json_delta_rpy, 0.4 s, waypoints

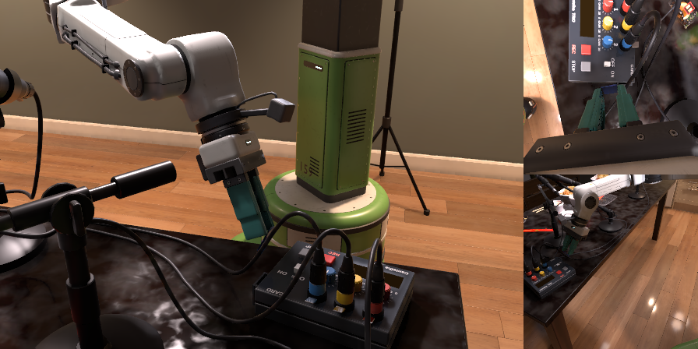R 515 624 96, -11 46 -88, 71 65 25, 23. Camera 796 1132 436, -45 -79 -42, -87 49 0

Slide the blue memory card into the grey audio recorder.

{"arm": {"position": {"x": 12.4, "y": 27.3, "z": -7.8}, "rotation": {"roll": -0.2, "pitch": 4.2, "yaw": -5.0}, "grip": 0.00}}
